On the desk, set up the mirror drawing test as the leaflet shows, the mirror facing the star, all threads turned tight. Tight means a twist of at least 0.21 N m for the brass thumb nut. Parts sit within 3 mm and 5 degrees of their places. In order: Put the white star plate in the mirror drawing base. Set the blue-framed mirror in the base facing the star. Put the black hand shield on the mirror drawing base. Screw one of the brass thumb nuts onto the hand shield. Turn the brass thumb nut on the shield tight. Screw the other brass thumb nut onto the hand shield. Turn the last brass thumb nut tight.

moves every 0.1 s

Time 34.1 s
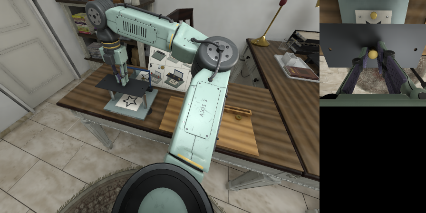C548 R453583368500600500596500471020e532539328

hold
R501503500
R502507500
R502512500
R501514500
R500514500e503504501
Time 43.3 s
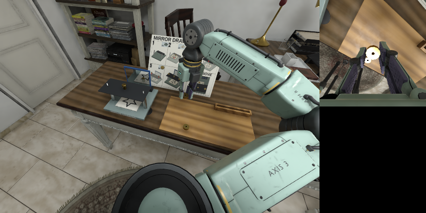C548 R527592354501600500595499531027e580553285

R444486508500483501500e478488538
R445486507500483501500e476490538
R444488507500482500500e473490538
R445489508500483500500e470491538
R445490508500484501500e468492536
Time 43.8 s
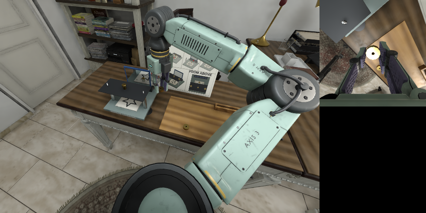C548 R495585358501600500579500561027e567547304

R448492508500484501500e468494533
R453495507501486501500e470496529
R468502504501490500500e480500519
R483508502500495501500e490503510
R493507501500498501500
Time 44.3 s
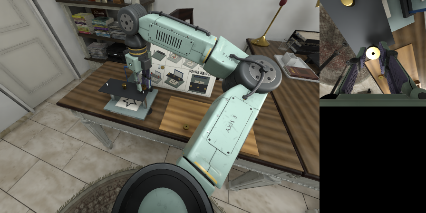C548 R478585361500600500567500574027e554545317

hold
hold
hold
R500503500
R500506500500500499500
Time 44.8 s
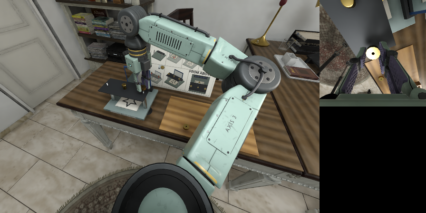C548 R477586361500600500567500574027e554546317

R500508500
R500508500
R500508500
R500507500
R500504500
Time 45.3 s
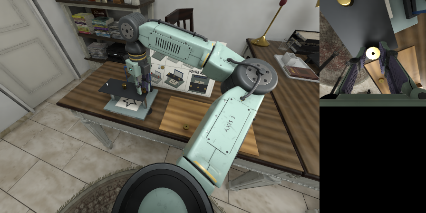C548 R477590360501600500567499574027e554548318

hold
hold
R500502500500522500500e501492496
R500502500501545500500e500483492
R500502500501557500500e500479490
R500502500500558500500
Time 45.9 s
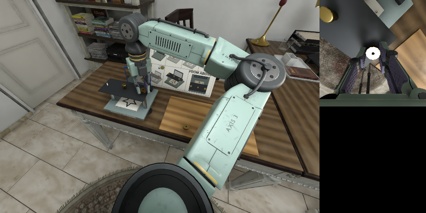C548 R477590361500600501594499535027e554543315

R500502500500559500500e500494497
R500502500500558500500
R500502500500558500500e501503501
R500502500500558500500
R500502499500558501500e501505502
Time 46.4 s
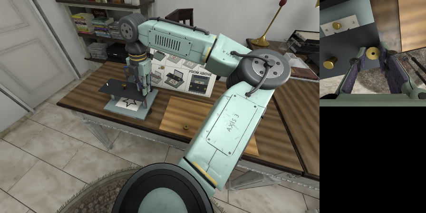C548 R477590361501600500579499438027e554541315

R500502499501558501500
R500502499500557500500e501503501
R499502499500558500500
R499502500500559500500e500503501
R499502500500558501500
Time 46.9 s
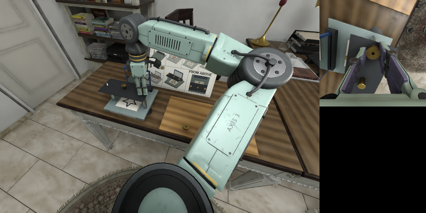C548 R478590361501600500490500401027e554541314

R499502500500558501500e501505502
R499502500501558500500
R499501500501558500500e501505502
R499502500501558500500
R499501500501557501500e501505502
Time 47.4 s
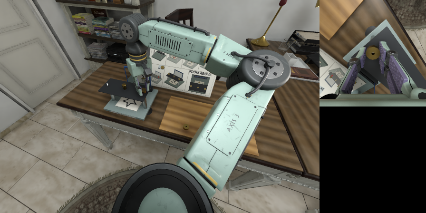C548 R478590360501600500410501456027e554541315

R499501500501559501500
R499501501500559501500e500500500
R499501501500558501500e500499499
R499501501501556500500e500503501
R499501501501557500500e500500500
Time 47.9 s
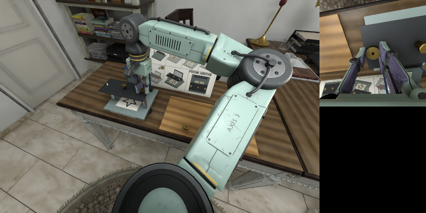C548 R478590360501600500415501553027e554541314

R499501501501559500500e501502501
R499501501501557501500e501501500
R500501501501557501500
R500501501501555500500
R500501501501536500500
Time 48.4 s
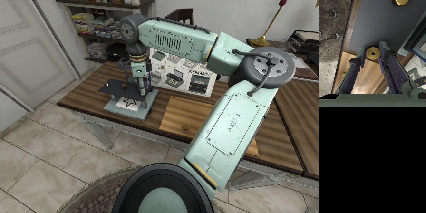C548 R477590360500600500499500600027e554539313

hold
hold
hold
R500501501500501500512
R500501501500498500500
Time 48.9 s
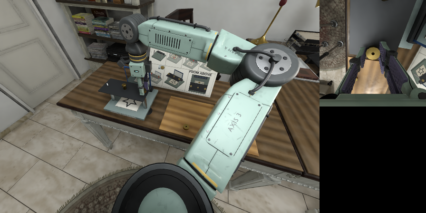C548 R477590361500600500513500599029e554537313

R500501501500480500500e501505502
R500500500500458500500
R500500500500446500500
R500500500500444500500e502520509
R500500500500445499500
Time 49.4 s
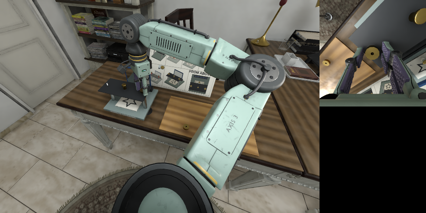C548 R477590361500600500449500586039e554544316

R500500499500444499500
R500501500500444500500e499517508
R500500500500444500500e500502501
R500499500500444500500e499499500
R500500500499445499500e500497499
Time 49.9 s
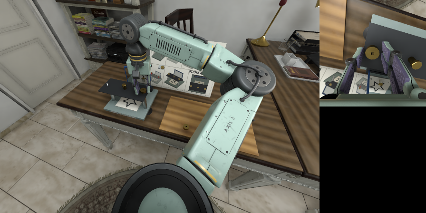C548 R477590361500600500400500495039e555550318

R500501500499445499500e499500501
R500500500500444500500e499500501
R500500500500444500500e500498499
R500500500500445500500e499501501
R500500500500445500500e500500500
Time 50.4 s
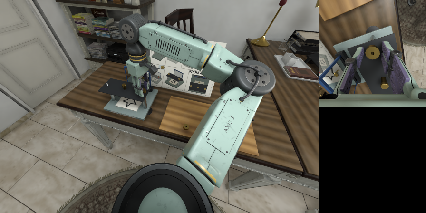C548 R477590361500600500450500414039e554550318

R500500500500444500500e500500500
R501500500500445499500e500500500
R500500500500445499500e499498500
R500500500499445500500e500502501
R500499500499444500500e500495498
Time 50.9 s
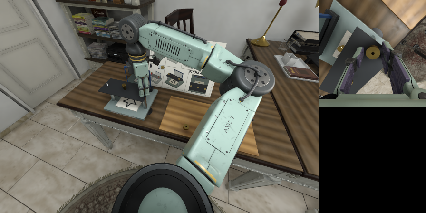C548 R477590361500600500544500410039e554550318

R500500500500445500500e500500500
R500500500500445500500e500503501
R500500500500443500500e500501500
R500500500500443500500e500503501
R500499500500444500500e500497499
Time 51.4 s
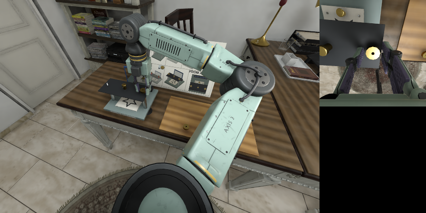C548 R477590361500600501599500486039e554550318

R500500500499449500461e499498500
R500500500500465499500
R500500500500488500500
R500500500500518500500e501494497
R500500500500542500500
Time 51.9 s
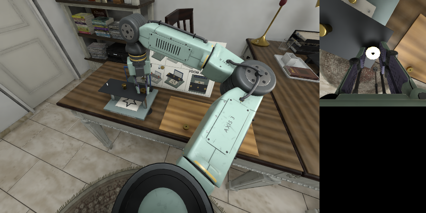C548 R477590360501600500600499509028e554549318

R500500501501555500500e500480491
R500500501501557500500
R500500501501557500500
R500500500500556500500e500493497
R500500500500556500500
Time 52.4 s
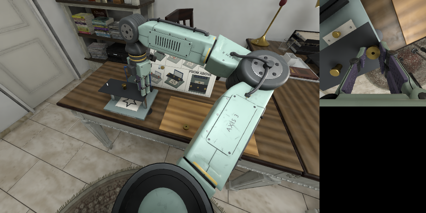C548 R477590361501600500570500428027e554542315

R500500500501557500500e501500499
R500500500501555500500
R500500500501556500500e501503501
R500500500501557500500
R500500500501557501500e501504501
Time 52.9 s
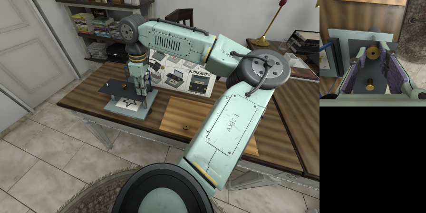C548 R477591361501600500468500405027e554541315

R500500499501556501500
R500500499500557500500e500501500
R500500499500556500500e499499500
R499500499500557500500e500503502
R499500499500557500500e500500500
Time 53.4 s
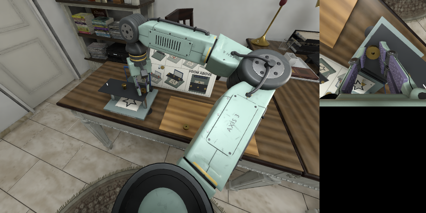C548 R478590361501600500403501475027e554541314

R499500500500557500500e500502501
R499500500501557500500e500500500
R499500500501556500500
R499500500501556501500e501499499
R499500500501556501500e501501500
